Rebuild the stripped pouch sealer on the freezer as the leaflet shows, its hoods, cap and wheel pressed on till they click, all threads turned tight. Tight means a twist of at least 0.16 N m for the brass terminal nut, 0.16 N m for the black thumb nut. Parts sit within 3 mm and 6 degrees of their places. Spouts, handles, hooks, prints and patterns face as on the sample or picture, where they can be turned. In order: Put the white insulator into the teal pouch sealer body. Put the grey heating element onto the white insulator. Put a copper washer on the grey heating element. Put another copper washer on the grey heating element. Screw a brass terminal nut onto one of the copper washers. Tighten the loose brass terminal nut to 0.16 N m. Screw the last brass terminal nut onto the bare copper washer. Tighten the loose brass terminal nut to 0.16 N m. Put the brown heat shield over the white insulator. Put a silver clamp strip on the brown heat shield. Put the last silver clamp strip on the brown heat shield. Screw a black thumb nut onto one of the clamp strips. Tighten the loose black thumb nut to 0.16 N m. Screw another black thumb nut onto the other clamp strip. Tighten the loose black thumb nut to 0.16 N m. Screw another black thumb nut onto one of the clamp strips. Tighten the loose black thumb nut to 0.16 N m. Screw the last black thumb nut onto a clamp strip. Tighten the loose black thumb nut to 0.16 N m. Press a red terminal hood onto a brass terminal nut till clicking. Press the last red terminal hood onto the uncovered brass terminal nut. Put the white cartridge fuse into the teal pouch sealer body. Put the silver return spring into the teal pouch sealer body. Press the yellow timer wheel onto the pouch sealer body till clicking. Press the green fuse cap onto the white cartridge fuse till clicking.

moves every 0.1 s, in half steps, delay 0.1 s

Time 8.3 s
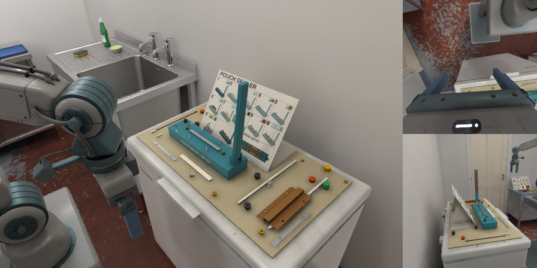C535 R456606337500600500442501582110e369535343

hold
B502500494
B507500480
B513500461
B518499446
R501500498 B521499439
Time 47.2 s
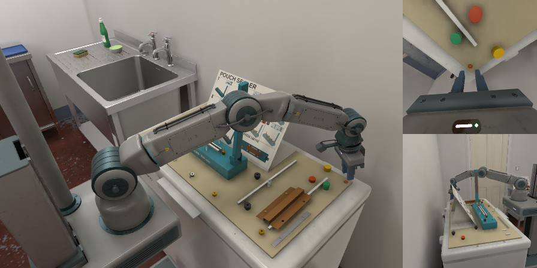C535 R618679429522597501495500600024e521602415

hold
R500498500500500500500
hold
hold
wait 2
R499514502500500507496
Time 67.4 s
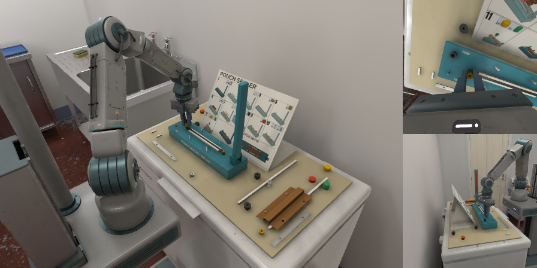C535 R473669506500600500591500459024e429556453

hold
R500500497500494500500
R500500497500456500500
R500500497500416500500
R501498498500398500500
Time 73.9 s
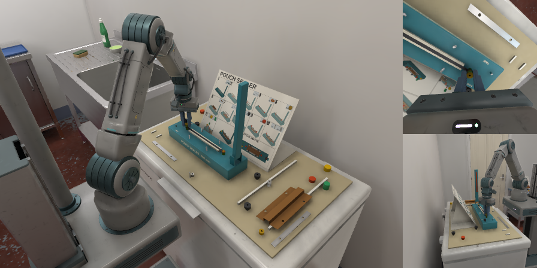C535 R473669506501600501409501541015e455552443

R500500497499604502500
R500500497499606502500
R500500497499606502500
R498500499500604500500
R498500499500604500500
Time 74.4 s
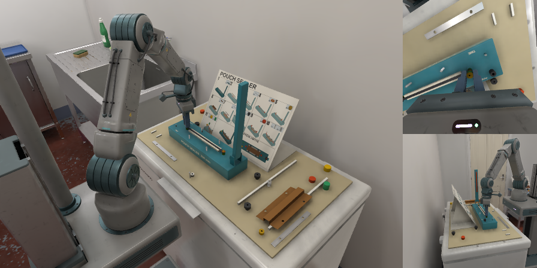C535 R473669506501600500485500599015e447552446

R498500499500604500500
R500500500500604500500
R500500500500606500500
R500500500500606500500
R500500500500604500500
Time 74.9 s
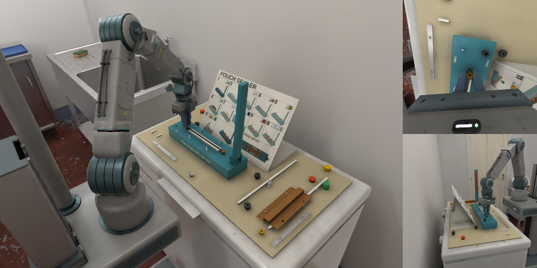C535 R473669506500600500574500567015e439553449

R500500500500604500500
R500500500500606500500
R500500500500606500500e473510510
R500500500500598500500
R500500500500560500500
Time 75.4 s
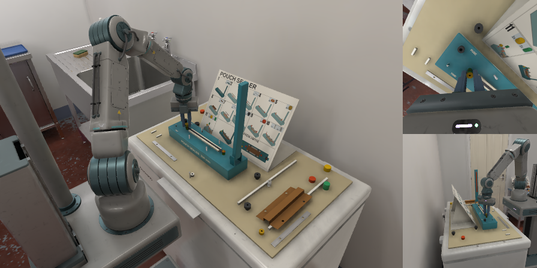C535 R473669506500600500597500476015e431556452

R500500500500522500500
hold
hold
R500500500500498500510
R500500500500498500509
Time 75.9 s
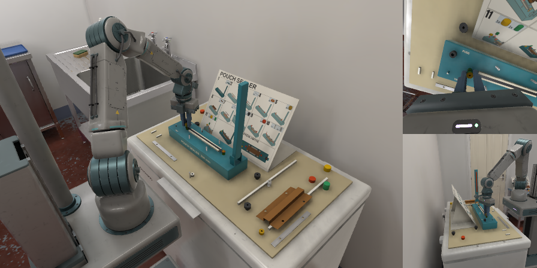C535 R473669506500600500591500459020e430556452

R500500500500492500500
R501500498500456500500
R501500498500418500500
R501500498500398500500
R500500500500394500500
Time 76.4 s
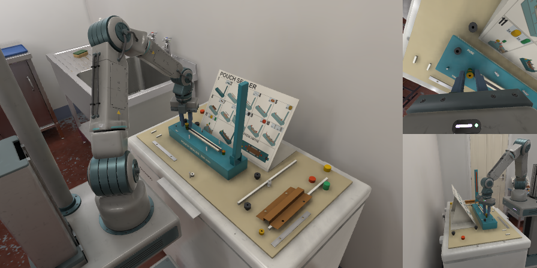C535 R473669506500600500600500509024e434554450

R500500500500396500500
R500498500500396500500
R500498500500394500500
R500500500500394500500
R500500500499396502500
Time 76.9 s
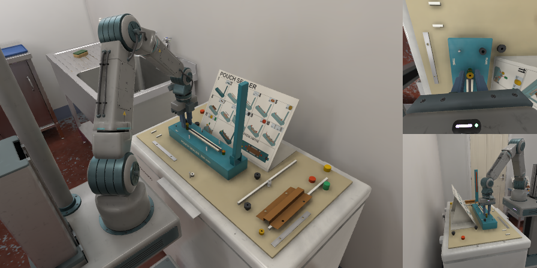C535 R473669506501600500547500588024e443552447

R500500500499396502500
R500500500502396501500
R501500498502394501500
R501500498500394500500
R500500500500396500500
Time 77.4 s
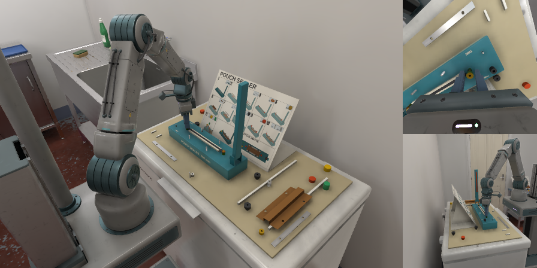C535 R473669506501600500452500588024e451552444

R500500500500396500500
R500500500500396500500
R500500500500394500500
R500500500500394500500
R501500498500396500500
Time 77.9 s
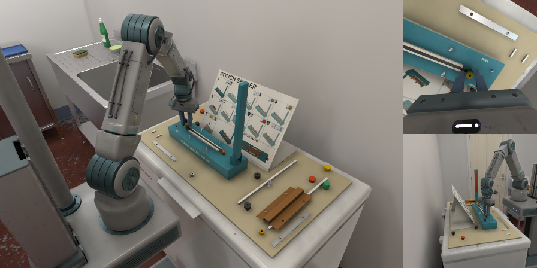C535 R473669506501600500400501508024e460552441

R501500498500396500500
R500500500500394500500
R498500499500394500500
R500500500500396500500
R500500500500396500500
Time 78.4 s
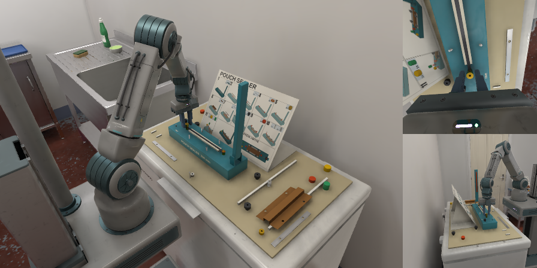C535 R473669506501600500431501428024e468554439

R500500500500396500500
R500500500500396500500
R500500500500394500500
R500500500500394500500
R501500498500396500500
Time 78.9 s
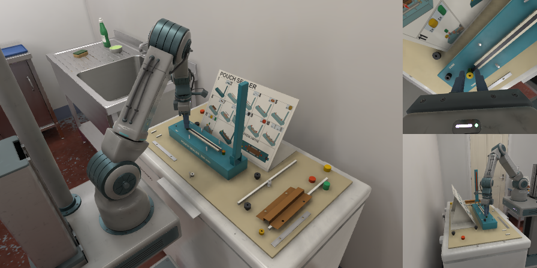C535 R473669506501600500532500405024e478558436

R500500500500396500500
R500500500499394502500
R500500500499394502500
R501500498500396500500
R500500497500404500500
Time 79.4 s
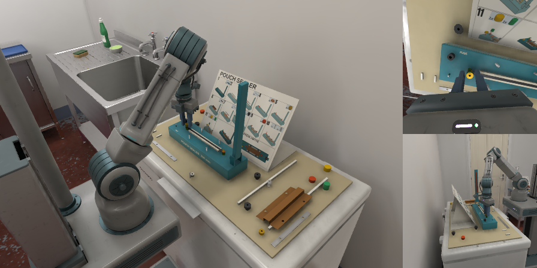C535 R474669506501600500597499474024e488564433

R500500500500438500500
hold
hold
hold
R500500500502500501484
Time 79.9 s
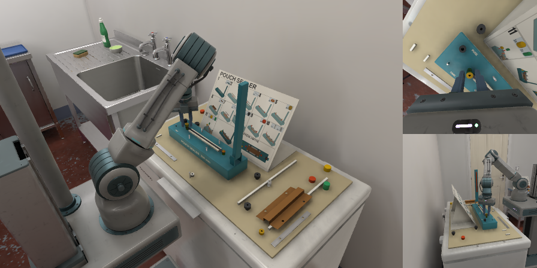C535 R474669506502600500600498501024e491566433

hold
hold
hold
R500500500500526500500
R500500500500568500500
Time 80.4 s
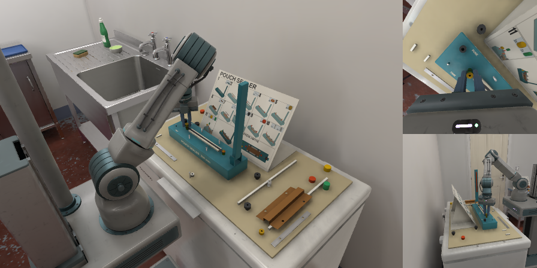C535 R473669506501600500600499494016e490565433

R500500500500598500500
R501500498500608500500
R501500498500610500500
R501500498500610500500
R501500498500610500500
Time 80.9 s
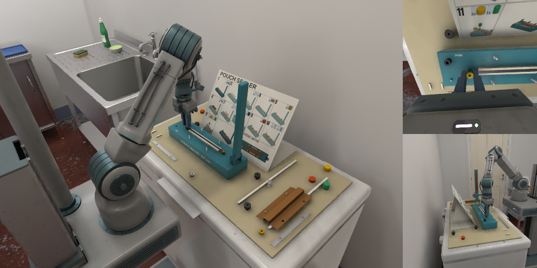C535 R473669506501600500542500409016e480559435

R501500498500610500500
R501500498500610500500
R501500498500610500500
R501500498500610500500
R501500498500610500500
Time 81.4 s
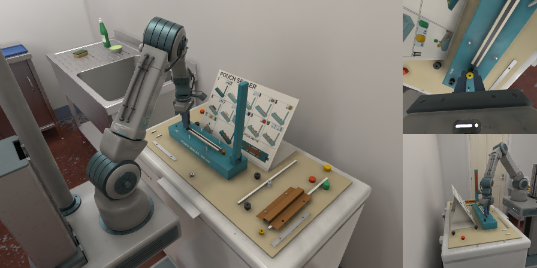C535 R473669506501600500452501412016e470555438

R501500498500610500500
R501500498500610500500
R501500498500608500500
R501500498500608500500
R501500498500610500500
